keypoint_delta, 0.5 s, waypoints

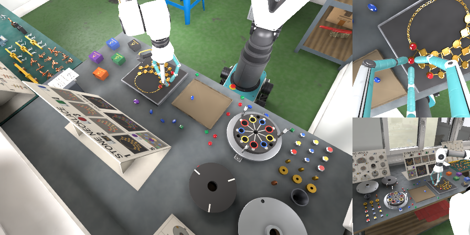R -80 619 501, 0 100 0, 10 0 99, 17, tips 0 -15 200, 13 7 199, -13 7 200. Base. Camera 668, -6 88 46, 100 7 0

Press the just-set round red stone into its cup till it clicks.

R500507501502500514499500481t500512500i492496500m510494500 B500501500
